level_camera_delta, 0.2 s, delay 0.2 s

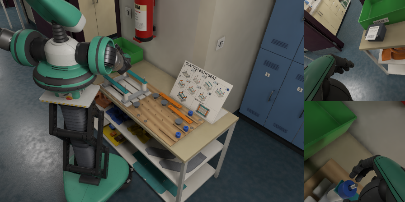R -207 1072 1718, -2 100 1, 62 0 78, 43, tips 15 18 125, 24 75 125, 6 76 125, -10 41 65, -22 40 59. L -754 889 1510, 0 100 -1, -17 0 -99, 96, tips 15 12 123, 21 -106 124, 4 -106 125, -13 -107 122, -28 -104 102. Base. Camera 1220, 1 65 76, 100 -2 0

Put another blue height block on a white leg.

R510420492500501500502t500499500i500501500m500501500r500500500l500500499 L500500500 B500500500
